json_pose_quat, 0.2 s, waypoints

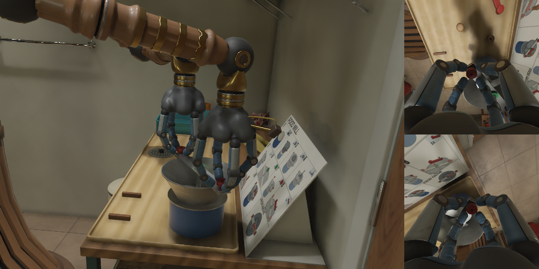R 867 -169 991, 0 0 -100, -90 -43 1, 36, tips 0 -28 179, 28 0 179, 0 28 178, -28 1 179. L 717 4 992, 0 0 -100, 67 74 0, 36, tips 0 28 179, 28 1 178, 0 -28 179, -28 0 179. Base. Camera 958 -901 1337, -19 93 -31, 97 22 6
{"right": {"position": [0.867, -0.169, 0.991], "rotation": [0.003, 0.845, -0.535, 0.000], "gripper": 0.036, "thumb": [0.000, -0.028, 0.179], "index": [0.028, 0.000, 0.179], "middle": [0.000, 0.028, 0.178], "ring": [-0.028, 0.001, 0.179]}, "left": {"position": [0.717, 0.004, 0.992], "rotation": [0.001, -0.359, -0.934, 0.001], "gripper": 0.036, "thumb": [0.000, 0.028, 0.179], "index": [0.028, 0.001, 0.178], "middle": [0.000, -0.028, 0.179], "ring": [-0.028, 0.000, 0.179]}, "base": [0.000, 0.000, 0.000]}

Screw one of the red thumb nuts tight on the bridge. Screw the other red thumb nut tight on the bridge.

{"right": {"position": [0.866, -0.170, 0.991]}, "left": {"position": [0.717, 0.005, 0.992], "gripper": 0.037, "index": [0.027, 0.001, 0.178], "ring": [-0.029, 0.000, 0.178]}}
